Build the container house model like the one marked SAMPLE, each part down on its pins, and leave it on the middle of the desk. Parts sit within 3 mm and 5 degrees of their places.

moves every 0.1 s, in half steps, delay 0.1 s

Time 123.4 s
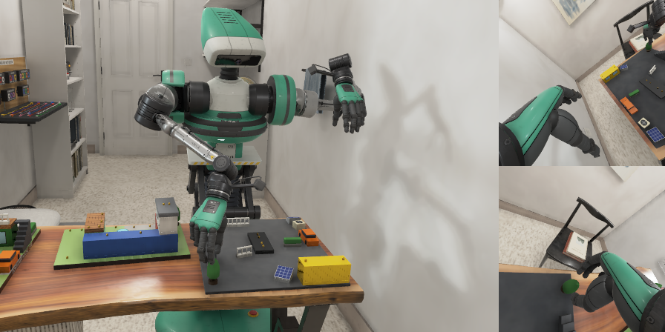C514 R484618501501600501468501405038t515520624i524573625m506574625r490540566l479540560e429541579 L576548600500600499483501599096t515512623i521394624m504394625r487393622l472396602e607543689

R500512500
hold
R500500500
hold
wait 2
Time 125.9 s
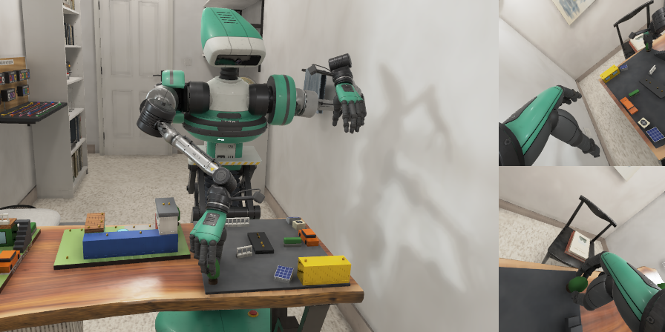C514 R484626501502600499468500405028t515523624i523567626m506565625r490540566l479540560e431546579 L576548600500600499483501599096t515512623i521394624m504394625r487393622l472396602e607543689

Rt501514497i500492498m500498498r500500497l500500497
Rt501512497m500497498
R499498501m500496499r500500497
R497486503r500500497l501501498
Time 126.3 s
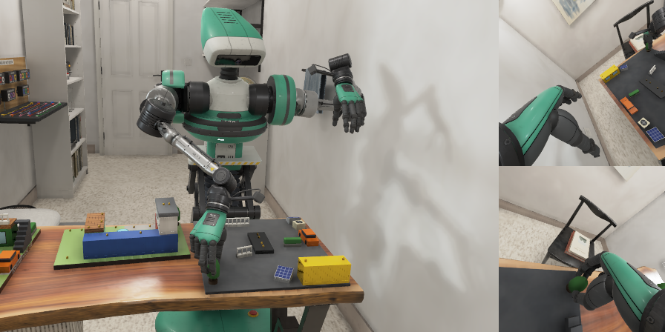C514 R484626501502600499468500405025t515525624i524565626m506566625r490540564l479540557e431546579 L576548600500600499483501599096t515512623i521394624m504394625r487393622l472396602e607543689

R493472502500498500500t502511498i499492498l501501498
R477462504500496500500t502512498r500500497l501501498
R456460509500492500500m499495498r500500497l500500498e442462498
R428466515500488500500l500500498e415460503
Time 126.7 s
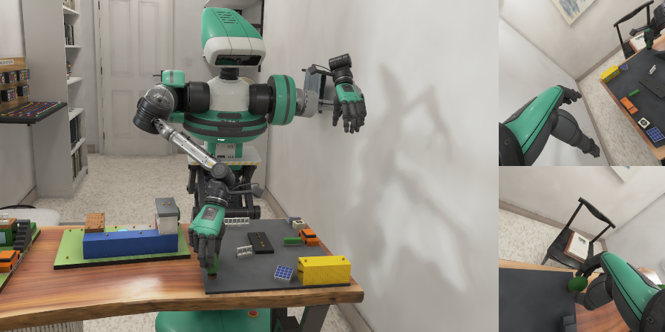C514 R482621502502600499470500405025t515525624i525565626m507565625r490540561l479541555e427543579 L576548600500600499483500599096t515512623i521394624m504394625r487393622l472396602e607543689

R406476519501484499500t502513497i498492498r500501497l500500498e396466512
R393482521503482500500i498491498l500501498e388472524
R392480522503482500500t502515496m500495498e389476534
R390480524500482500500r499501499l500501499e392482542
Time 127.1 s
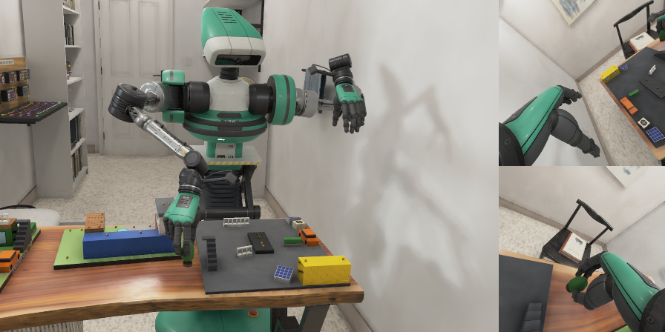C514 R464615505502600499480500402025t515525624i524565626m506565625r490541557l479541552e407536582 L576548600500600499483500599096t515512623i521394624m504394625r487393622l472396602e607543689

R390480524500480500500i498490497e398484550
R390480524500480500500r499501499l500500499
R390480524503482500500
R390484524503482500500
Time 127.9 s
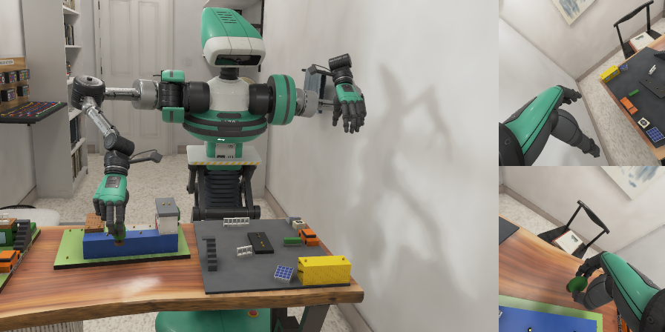C514 R418608515502600500508500400025t515525624i524565626m506565625r490542556l478542551e369533607 L576548600500600499483500599096t515512623i521394624m504394625r487393622l472396602e607543689

R392488525501480501500
R399498520500480500500
R409516519500484500500
R428538515501488501500
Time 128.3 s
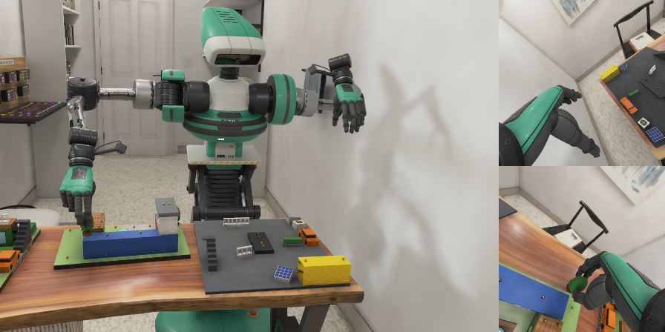C514 R396605520501600500521499402025t515525624i524565626m506565625r490542556l478542551e361536620 L576548600500600499483501599096t515512623i521394624m504394625r487393622l472396602e607543689

R449554510501490501500
R469556507
R483548503500496500500
R492536503
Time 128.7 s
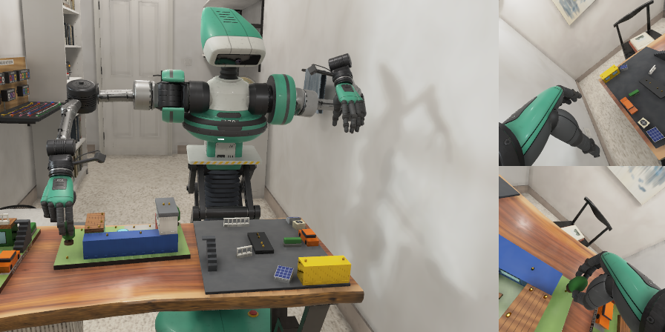C514 R384615522501600501527500404025t515525624i524565626m506565625r490542556l478542551e360538622 L576548600500600499483501599096t515512623i521394624m504394625r487393622l472396602e607543689

R496524502
hold
R500502500
R500500500
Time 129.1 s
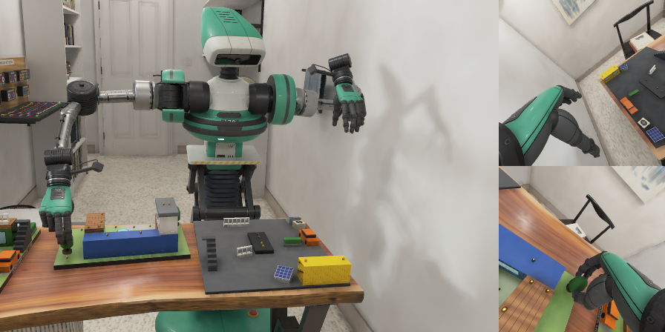C514 R383620522501600501528500404025t515525624i524565626m506565625r490542556l478542551e360539621 L576548600500600499483501599096t515512623i521394624m504394625r487393622l472396602e607543689

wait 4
R500502500499500499500
R499506499496500496500i498489497m501496499r500501500
R497508497497500494500
R497506497498500496500
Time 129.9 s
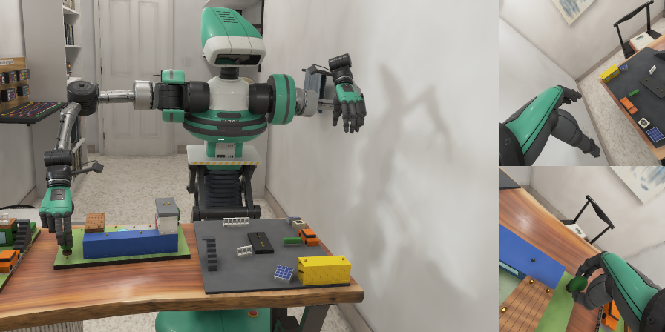C514 R383621522502600499528499404025t515525624i524565626m506565625r490542556l478542551e360539621 L576548600500600499483501599096t515512623i521394624m504394625r487393622l472396602e607543689

R500504497499500499500
R500504500
R501506501
R501508501
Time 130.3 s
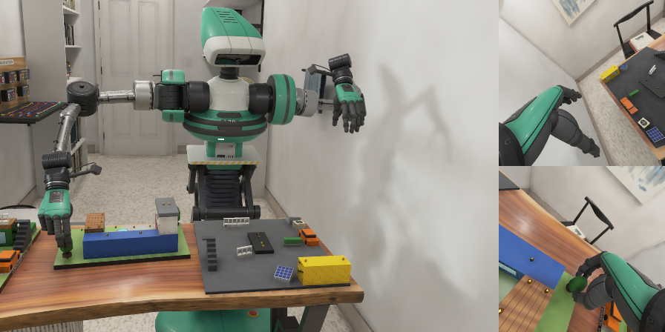C514 R383622521504600498528497404025t515525624i524565626m507565625r490543556l478542551e361540621 L576548600500600499483501599096t515512623i521394624m504394625r487393622l472396602e607543689

R500508500
R500508500
R500504500
hold
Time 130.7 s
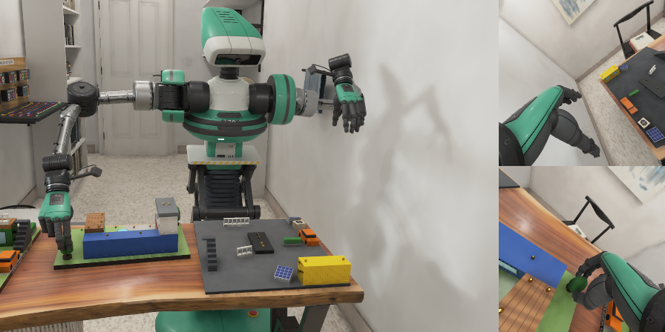C514 R383624522504600498528497404025t515525624i524565626m507565625r490543556l478542551e361540620 L576548600500600499483501599096t515512623i521394624m504394625r487393622l472396602e607543689

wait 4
Rt501508498i499494498m500498499
Rt500501500i500499500m500499500
R500500500t500499500i500501500m500501500
Rt500499500i500502500m500502500
R500498500t500498500i500502500m500503500
R500494500t500498500i500503500m500503500
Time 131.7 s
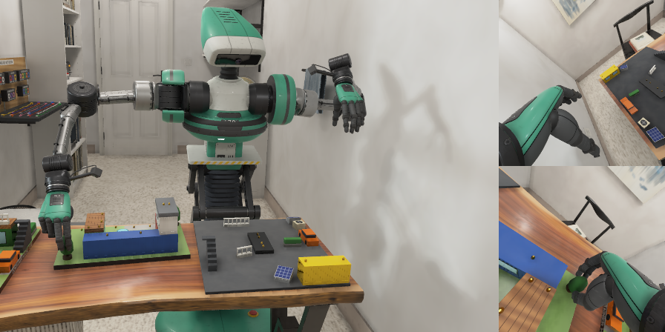C514 R383624522504600498528497404029t515523624i524567626m507567625r490543556l478542551e361540620 L576548600500600499483501599096t515512623i521394624m504394625r487393622l472396602e607543689

R500482500t500495500i500507500m500506500r500499502l500499501
R500468500t500497500i499505499r500500504l501498505
R503450500t500499500r500499504l500499504
R507436501t501505500i500494499m500497500r500498508l501499507
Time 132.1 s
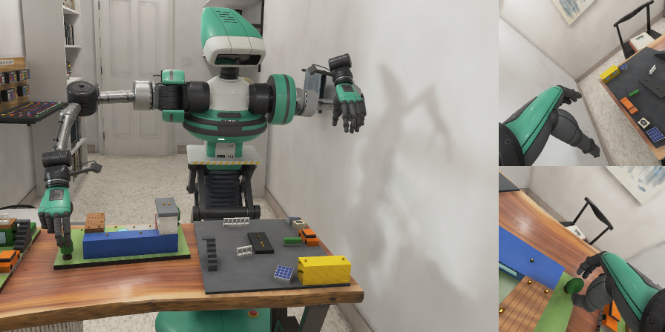C514 R383620522504600498528497404038t514520624i524573625m507572625r490542559l478540554e360540621 L576548600500600499483501599096t515512623i521394624m504394625r487393622l472396602e607543689

R524438503500498500500t501506500i500495500m500495500
R543448507t500506500l501499504
R570462510501496501500t500505500i500496500m500495500
R590470512500496500500t500504500i500496500m500495500
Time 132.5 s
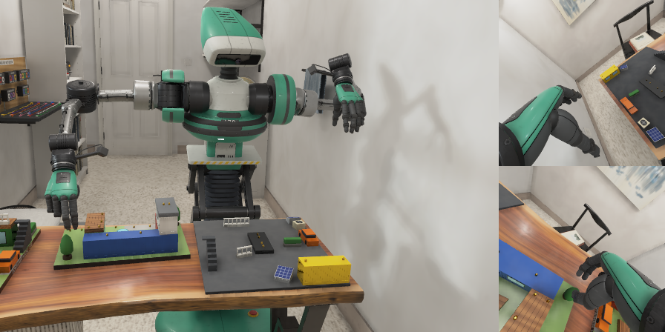C514 R389608523504600498529497404027t515526624i524568625m507568625r490540566l479539559e359538625 L576548600500600499483501599096t515512623i521394624m504394625r487393622l472396602e607543689

R604476515500494500500t500501500i500499500m500499500
R605476516500494500500t500505499i500498500m500498499r500500499l500500499
R608476516501494501500t500502500m500499500r500500501l500501500
R608476516501494501500t500503500m500498500r501500500l500501500e517482461
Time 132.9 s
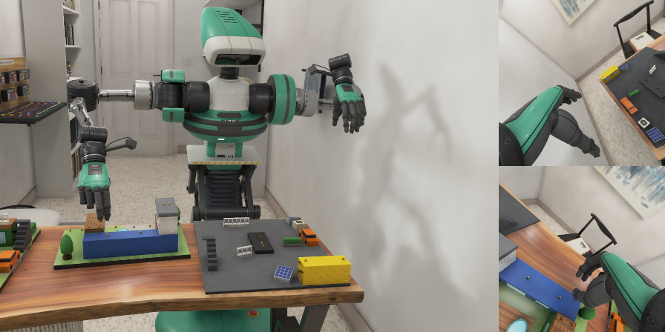C514 R410603526503600498533497406020t515529624i524565625m507565625r490540565l479539559e360537623 L576548600500600499483500599096t515512623i521394624m504394625r487393622l472396602e607543689

R608476516500494500500t501507498i499496499m500496499r500500498l500500499
R607474515500494500500t500499500i500500501m500500501r499500500l500499500
R610476517501494499500i500501500m500501500r500500501
R610480517500494500500m500502501
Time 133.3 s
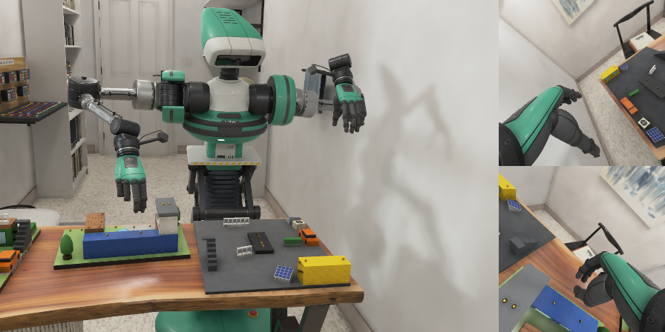C514 R433598529503600499537498407015t516533623i523563625m507563625r490540565l478539559e364534615 L576548600500600499483501599096t515512623i521394624m504394625r487393622l472396602e607543689

R608486516500494500500e543482445
R608496516501494501500e553482440
R607512515500494500500e557486441
R605526516500494500500e562494443
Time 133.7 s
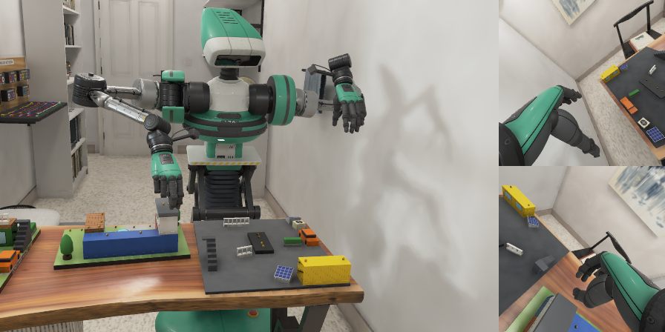C514 R456596533502600500541499409019t515530624i524564625m507564625r490540566l478539559e373530603 L576548600500600499483501599096t515512623i521394624m504394625r487393622l472396602e607543689

R600544516500494500500e566508444
R597550514e572514447
R594556514500496500500
R594554514500494500500
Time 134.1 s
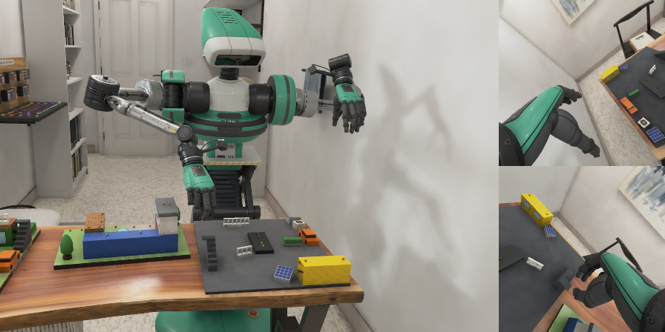C514 R477605536502600500544499410020t515530624i524564625m507564625r490540566l478539559e387531591 L576548600500600499483501599096t515512623i521394624m504394625r487393622l472396602e607543689

R590556515500494500500
R585554514e578530469
R574550512499496499500e571528476
R560548509
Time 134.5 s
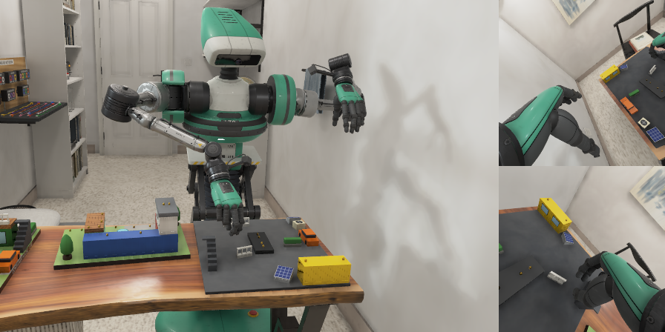C514 R495617539502600501547500412020t515530624i524564625m507564625r490540566l478539559e403537583 L576548600500600499483501599096t515512623i521394624m504394625r487393622l472396602e607543689

R537546507500498500500
R521542504
R510532501
R504522501
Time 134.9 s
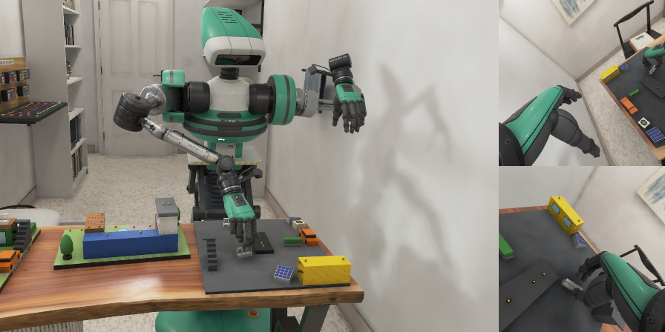C514 R503626540501600501549500413020t515530624i524564625m507564625r490540566l478539559e413543580 L576548600500600499483501599096t515512623i521394624m504394625r487393622l472396602e607543689

R500510500
hold
hold
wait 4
R499508501
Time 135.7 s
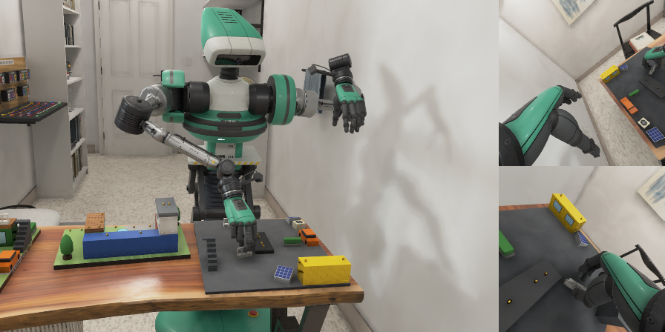C514 R503628540502600500549500413020t515530624i524564625m507564625r490540566l478539559e414545580 L576548600500600499483501599096t515512623i521394624m504394625r487393622l472396602e607543689

R499518501499498501500
R499524501
R499522501
R499516501
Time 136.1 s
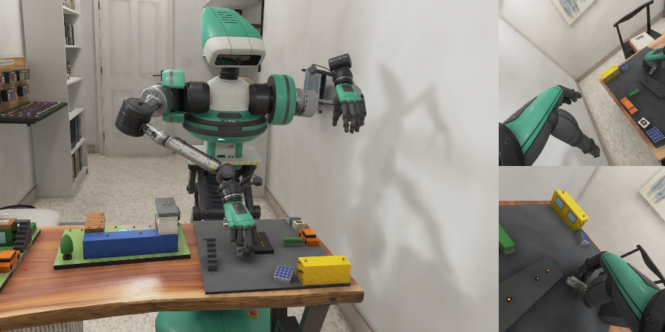C514 R503632540501600500549499413020t515530624i524564625m507564625r490540566l478539559e414547581 L576548600500600499483501599096t515512623i521394624m504394625r487393622l472396602e607543689

R500510500
R500506500e504498498
hold
hold
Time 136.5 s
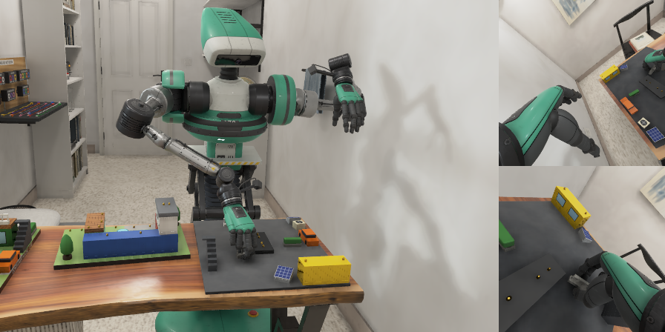C514 R503634540501600500549499413020t515530624i524564625m507564625r490540566l478539559e415548581 L576548600500600499483501599096t515512623i521394624m504394625r487393622l472396602e607543689

Rt500502500i500498500m500497500
Rt500505500i500496500m500495500
hold
Rt500504500i500496500m500494500
Rt500504500i500496500m500494500
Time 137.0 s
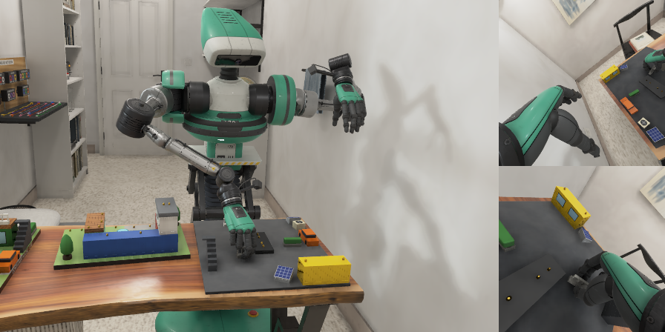C514 R503634540501600500549499413012t515534624i524561625m507560626r490540566l478539559e415548580 L576548600500600499483501599096t515512623i521394624m504394625r487393622l472396602e607543689

Ri500496500
Rt499500500i500499500m500498499
Rt500505498i499499499m499497498r500500499l501501500
Rt501510497i499497499m499495497r500500497l501501498
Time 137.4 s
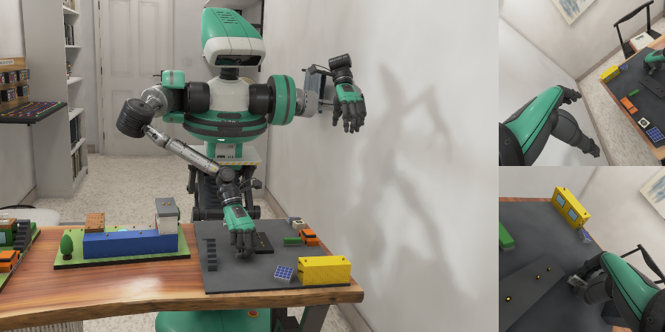C514 R503634540501600500549499413010t515533625i524558625m507558626r490540566l478539559e415548580 L576548600500600499483501599096t515512623i521394624m504394625r487393622l472396602e607543689

Rt502513496i499496498m499494497
R500498500r500500497l501500497
R500486500i499495498r500500497
R496470499t501511497l500500498
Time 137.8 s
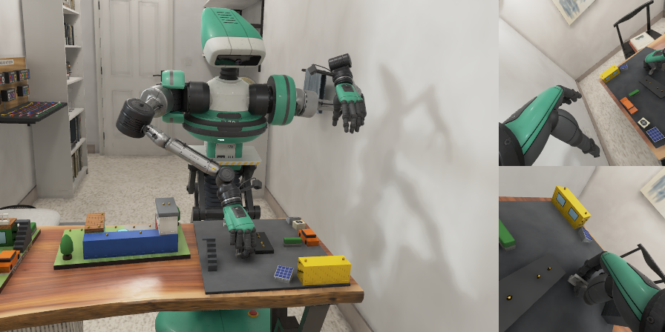C514 R503634540501600500549500413008t516535624i523559625m506557625r491540563l479539557e415548580 L576548600500600499483501599096t515512623i521394624m504394625r487393622l472396602e607543689

R484450499500502500500r500500497l500500498
R470434500
R452422499500504500500r499500497l500501498e442450512
R433420498500504500500e433446519
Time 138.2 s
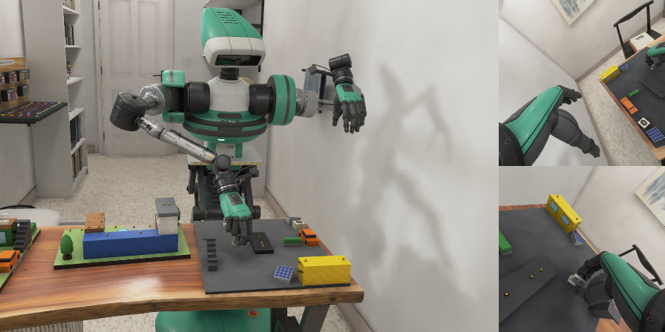C514 R498622540501600500548499412008t516535624i523559625m506557625r491540560l479539554e410543581 L576548600500600499483500599096t515512623i521394624m504394625r487393622l472396602e607543689

R422426498500504500500t500511497r500501497l500501498e422452528
R414434499501504501500e421462535
R407442498503506500500e419472542
R404444498501506499500t500511496r499501499l500501499e416474552
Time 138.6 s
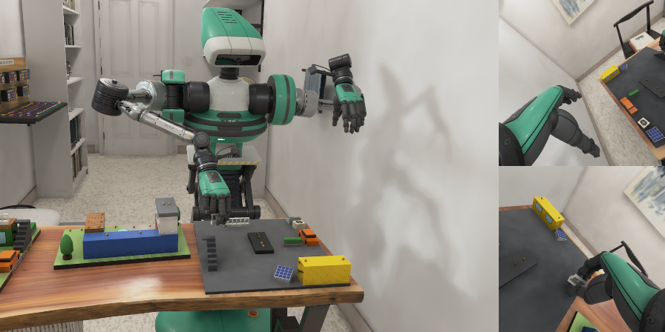C514 R482607540501600499545499411008t515535625i523559625m506557625r491541557l479541552e395533586 L576548600500600499483500599096t515512623i521394624m504394625r487393622l472396602e607543689

R401450498501506501500
R401452498501506501500
R398464498501506501500r500501499
R394478497500506500500
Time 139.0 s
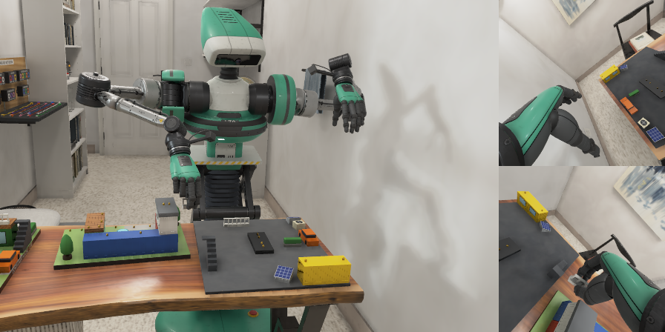C514 R461597539501600500541499409008t515535624i523559625m506557625r490541557l478542552e378530598 L576548600500600499483501599096t515512623i521394624m504394625r487393622l472396602e607543689

R391490497500506500500
R390500498501506501500
R390508498501506501500
R391516497500506500500
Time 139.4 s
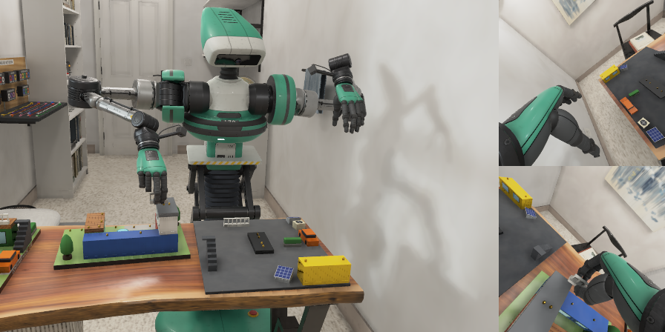C514 R439596539501600499537499407008t515535624i523559625m506557625r490542556l478542551e365533613 L576548600500600499483500599096t515512623i521394624m504394625r487393622l472396602e607543689

R392522498500506500500
R394526499501508501500
R398528498500508503500
R404528498500506500500
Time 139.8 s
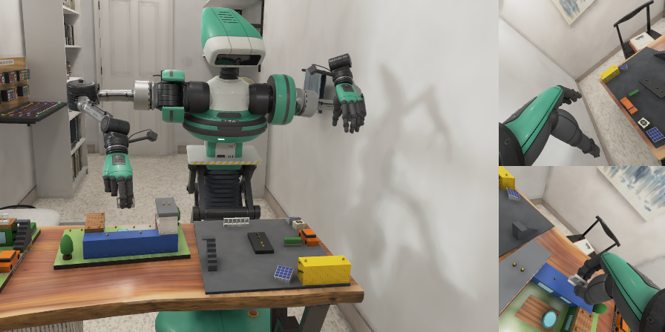C514 R416600538501600500532499405008t515535624i523559625m506557625r490542556l478542551e358538627 L576548600500600499483501599096t515512623i521394624m504394625r487393622l472396602e607543689

R414526499500504500500
R428526498500504500500
R450530497
R469534498
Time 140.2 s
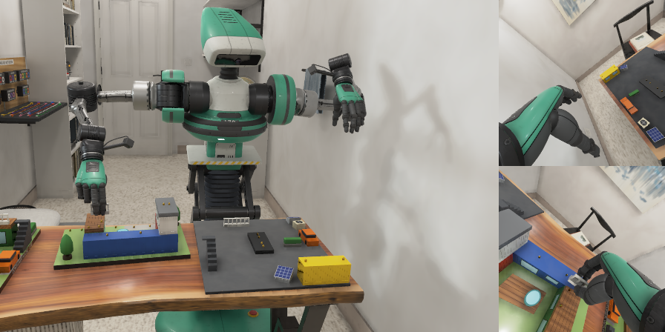C514 R399606538501600499529499404008t515535624i523559625m506557625r490542556l478542551e355540635 L576548600500600499483501599096t515512623i521394624m504394625r487393622l472396602e607543689

R483530501499502501500
R493520502
R499510501
hold
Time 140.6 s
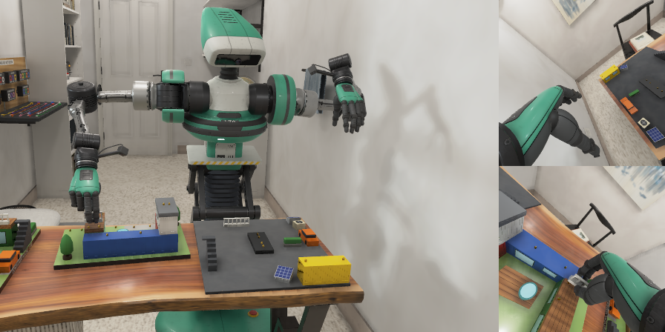C514 R396612538501600499528499404008t515535624i523559625m506557625r490542556l478542551e355540636 L576548600500600499483501599096t515512623i521394624m504394625r487393622l472396602e607543689

hold
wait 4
R500502500500496500500
R500506500499490499500
R500510500499488499500
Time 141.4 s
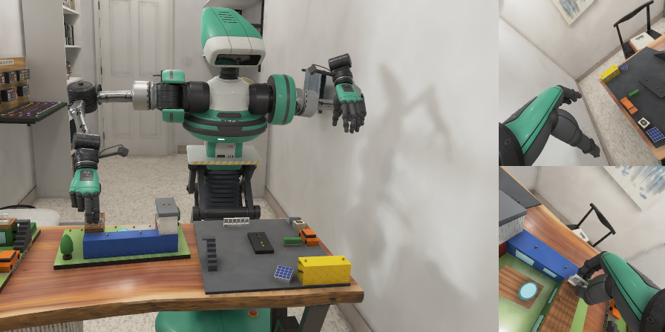C514 R396612537501600499529498404008t515535624i523559625m506557625r490542556l478542551e355540636 L576548600500600499483501599096t515512623i521394624m504394625r487393622l472396602e607543689

R500510500497492500500
R499510501
R499510501
R500510500
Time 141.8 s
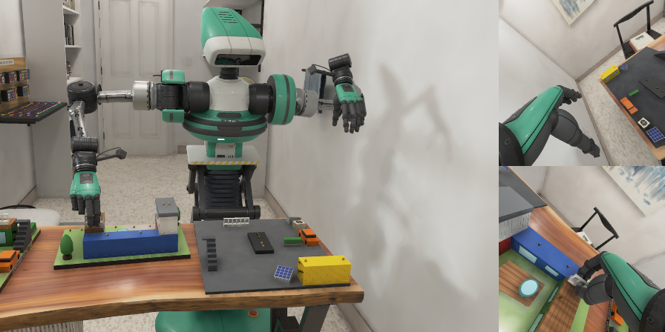C514 R396614537501600497535497406008t515535624i523559625m506557625r490542556l478542551e355540635 L576548600500600499483501599096t515512623i521394624m504394625r487393622l472396602e607543689

R501508501
hold
R500502500t499511496i500495499m500495498r500501500
hold
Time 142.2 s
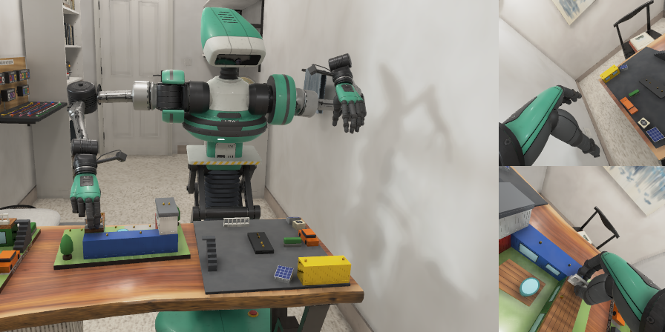C514 R396616538501600497535497406008t515535624i523559625m506557625r490542556l478542551e355540635 L576548600500600499483501599096t515512623i521394624m504394625r487393622l472396602e607543689

hold
hold
hold
Rt500507498i499497499m500496499
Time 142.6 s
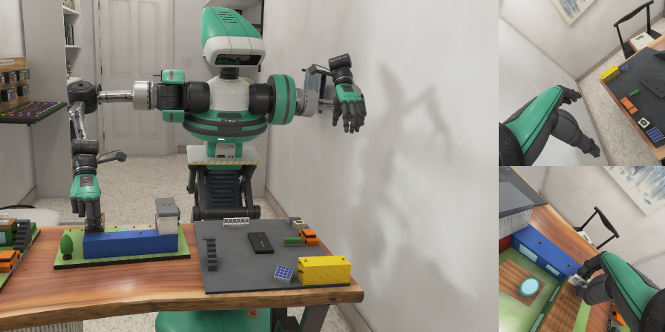C514 R396616537501600497535497406008t514536624i524559625m506558626r490543556l478542551e355540635 L576548600500600499483501599096t515512623i521394624m504394625r487393622l472396602e607543689

R500498500t500502500i500499500m500499500
Rt500499500i500501500m500501500
Rt500499500i500502500m500501500
R500498500t500498500i500502500m500502500
R500494500t500498500i500503500m500503500
R500482500t500497500
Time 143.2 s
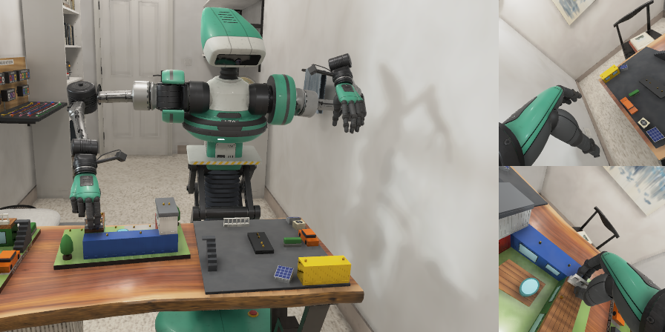C514 R396615537501600497535497406012t514533624i524561625m506560626r490543556l478542551e355540635 L576548600500600499483501599096t515512623i521394624m504394625r487393622l472396602e607543689

R501468501t500499500m500503499r500499502l500499501
R506450503500498500500t501493500i500506500m500507499r500498506l501497503
R516440504500496500500t501488500i500511500m500512499r500499505l501498505
R541448508501490499500t501487500i500513500m500513500r500499503l500499503
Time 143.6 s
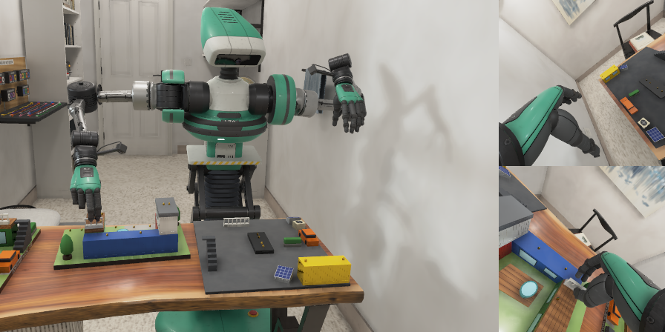C514 R397608538501600497536497407021t514529624i524565625m506565625r490541560l479540553e355540637 L576548600500600499483501599096t515512623i521394624m504394625r487393622l472396602e607543689

R564462513501482499500r500500502l500500502
R588472520500476500500r500500502l500500502
R605476522500472500500r500500502
R613478526503472500500r500500502
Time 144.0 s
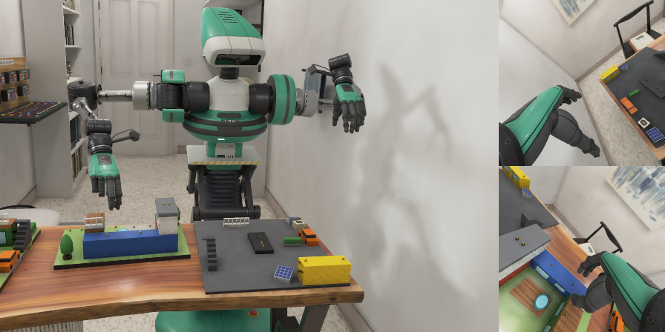C514 R412600541502600497548497412043t515518624i524576625m507576625r490541563l478539557e355539636 L576548600500600499483501599096t515512623i521394624m504394625r487393622l472396602e607543689

R611476524503472500500r500500502l500500502
R611478524500470500500
R613480523500470500500r500499501e522486441
R613486526501470499500r500499501l501500501e529480437
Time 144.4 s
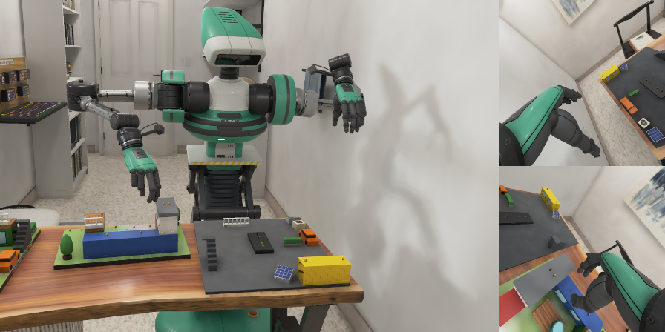C514 R435595546501600498565498424044t515517624i524576625m507576625r490541565l478539559e358538626 L576548600500600499483501599096t515512623i521394624m504394625r487393622l472396602e607543689

R613492526501470499500
R613506526500472500500
R611518524500472500500
R610522523501472499500e557492427
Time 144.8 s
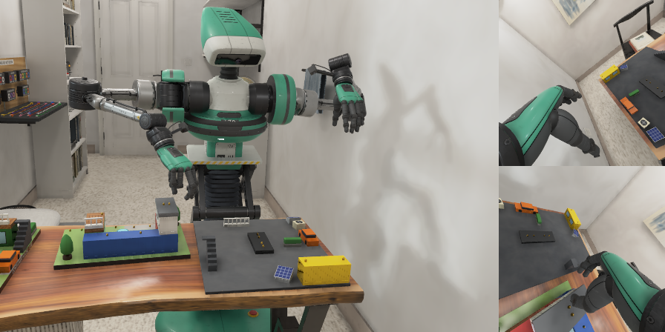C514 R459595552501600499580499440044t515517624i524576625m507576625r490540566l479539559e366534612 L576548600500600499483501599096t515512623i521394624m504394625r487393622l472396602e607543689

R610526523501472499500e568494427
R611528524499472499500e573500431
R611526524499470499500e580502435
R607530526500470500500
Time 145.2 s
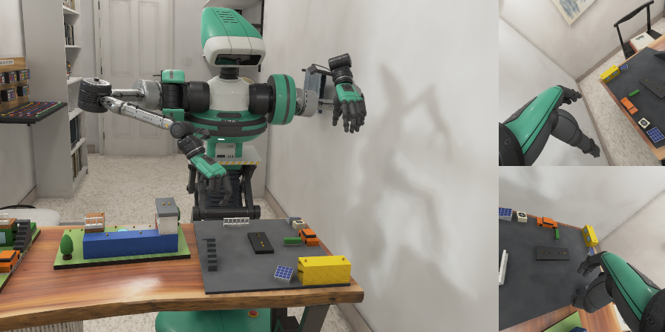C514 R482601557501600500590499457044t515518624i524576625m507576625r490540566l479539560e379533596 L576548600500600499483501599096t515512623i521394624m504394625r487393622l472396602e607543689

R608526525501472499500
R610528526501472499500
R611528524499472499500e599520461
R611528524499472499500e604522468
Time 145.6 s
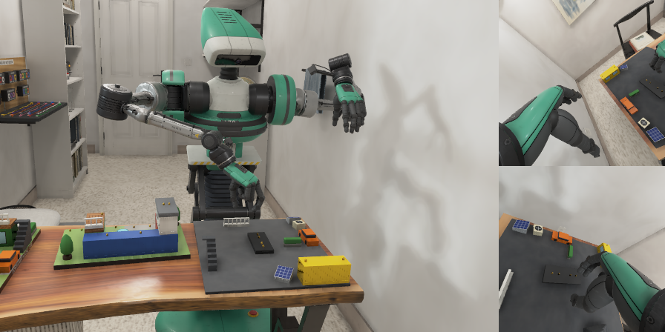C514 R505607562501600502597500478044t515518624i524576625m507576625r490540566l479539560e398537585 L576548600500600499483501599096t515512623i521394624m504394625r487393622l472396602e607543689

R608526525499472499500e604526477
R608528525500472500500e606536486
R608526522500472500500e607538496
R606528525501472499500e609542506
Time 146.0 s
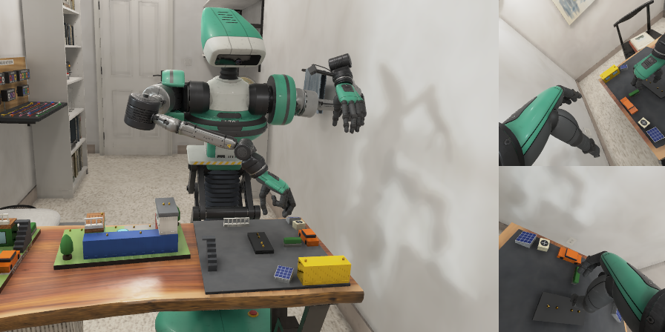C514 R528613567500600502600500498044t515517624i524576625m507576625r490540566l479539560e421542579 L576548600500600499483501599096t515512623i521394624m504394625r487393622l472396602e607543689

R601528523500474497500e607544515
R591528519499476499500e597540522
R576532516499480499500e585546530
R548538510499486499500e558550529
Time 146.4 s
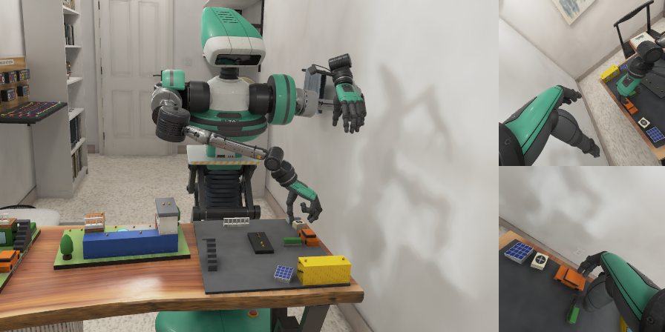C514 R549619572500600502599500517044t515517624i524576625m507576625r490540566l479539560e443551582 L576548600500600499483500599096t515512623i521394624m504394625r487393622l472396602e607543689

R524542506e532548524
R509538503500498500500e515540516
R503524500e506526511
R499512499
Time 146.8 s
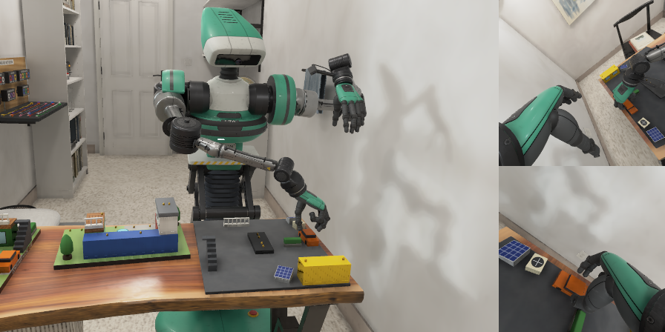C514 R554626573500600502598500521044t515518624i524576625m507576625r490540566l479539560e452560587 L576548600500600499483501599096t515512623i521394624m504394625r487393622l472396602e607543689

hold
hold
R500500500
hold
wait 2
